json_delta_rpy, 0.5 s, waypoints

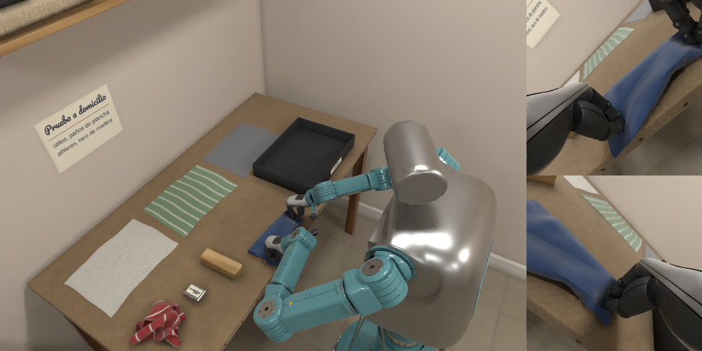R 512 -97 817, 7 0 -100, 100 0 7, 0, tips 14 41 124, 22 47 125, 5 48 125. L 477 102 815, 7 0 -100, -100 0 -7, 0, tips 15 -43 124, 22 -50 125, 4 -48 125. Base. Camera -8 806 2006, 43 -59 -68, -84 -55 -6

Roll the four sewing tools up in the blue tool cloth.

{"right": {"position": {"x": -1.3, "y": 0.0, "z": -3.9}, "rotation": {"roll": 0.0, "pitch": 0.3, "yaw": 0.0}, "thumb": {"thumb_x": 2.8, "thumb_y": 12.2, "thumb_z": -4.3}, "index": {"index_x": -1.8, "index_y": -8.6, "index_z": -3.6}, "middle": {"middle_x": 0.2, "middle_y": -3.4, "middle_z": -1.6}}, "left": {"position": {"x": -20.9, "y": 0.1, "z": -1.0}, "rotation": {"roll": 0.0, "pitch": 0.1, "yaw": 0.0}, "thumb": {"thumb_x": 2.4, "thumb_y": -10.8, "thumb_z": -4.7}, "index": {"index_x": -1.7, "index_y": 9.3, "index_z": -3.9}, "middle": {"middle_x": 0.5, "middle_y": 3.5, "middle_z": -1.8}}, "base": {"forward": -0.1, "left": 0.0, "turn_left": 0.0}}
